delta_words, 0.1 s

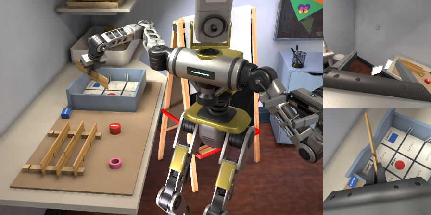R -353 684 1622, -33 84 43, 80 1 61, 4. L 317 490 856, -91 7 -41, -41 1 91, 110. Base. Camera 859, -1 48 88, 100 1 0

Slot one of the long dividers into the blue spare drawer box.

R right 18 down 2 away 49 cw 15 close 4 L right 0 B500500500
